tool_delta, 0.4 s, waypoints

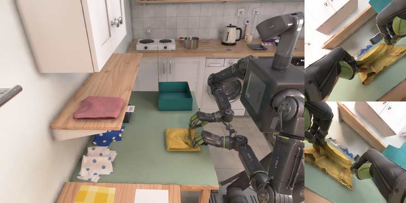R 217 757 968, -71 70 -1, -70 -71 -6, 0, tips 15 40 124, 21 46 124, 6 51 126, -12 47 122, -28 49 109. L 210 753 823, -70 69 18, 66 72 -23, 0, tips 16 -40 123, 22 -51 126, 5 -46 125, -13 -47 122, -27 -49 109. Base. Camera 1625, -1 51 86, 100 3 0

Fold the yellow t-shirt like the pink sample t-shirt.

R499500501t506537479i498480490m499488494r500500500l500501500 L499499502t504467482i496524488m500509494l500500500 B500500500
